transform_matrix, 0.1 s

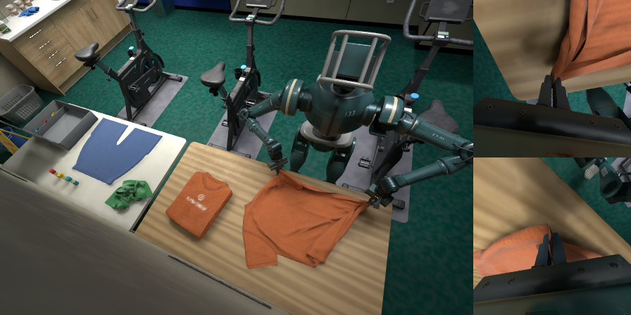R 296 -188 874, 18 21 -96, -78 63 0, 4. L 295 318 871, 4 -1 -100, -42 -91 -1, 5. Base. Camera 898 -26 2079, -43 -32 -85, -41 90 -13
right matrix: -0.606 -0.776 0.176 0.296 -0.746 0.631 0.212 -0.188 -0.275 -0.003 -0.961 0.874; gripper: 0.004
left matrix: 0.906 -0.422 0.042 0.295 -0.422 -0.907 -0.010 0.318 0.043 -0.008 -0.999 0.871; gripper: 0.005
base: 0.000 0.000 0.000

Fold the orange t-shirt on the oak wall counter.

right matrix: -0.602 -0.781 0.165 0.291 -0.756 0.624 0.196 -0.170 -0.257 -0.007 -0.966 0.871; gripper: 0.006
left matrix: 0.906 -0.422 0.033 0.289 -0.422 -0.907 -0.011 0.335 0.034 -0.004 -0.999 0.868; gripper: 0.003
